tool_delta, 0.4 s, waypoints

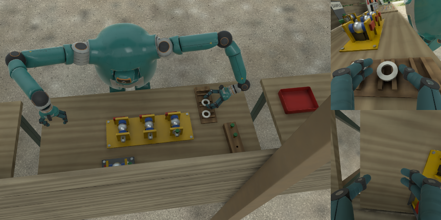R -533 1354 681, -1 100 0, 95 0 30, 66, tips 0 -42 146, 12 41 147, -12 41 147. L 289 1516 917, -86 47 -20, -14 17 98, 57, tips 0 37 146, 12 -37 147, -12 -37 147. Base. Camera 1558, 2 87 49, 100 -2 0

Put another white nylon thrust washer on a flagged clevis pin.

R500500500500500500499t500500500i500501500m500501500 L496501506500500500501t500500500i500500500m500500500 B500500500
